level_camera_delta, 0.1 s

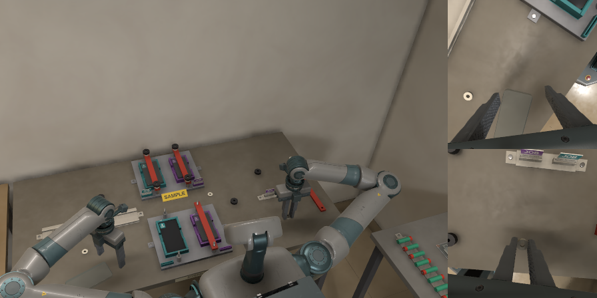R 321 1315 1143, 1 100 0, 96 -1 28, 21. L -337 1310 914, 1 100 1, 86 0 -52, 88. Base. Camera 1379, 3 65 76, 100 -5 0

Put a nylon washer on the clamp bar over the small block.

R433489479500500501479 L446509464500528501500 B500500500
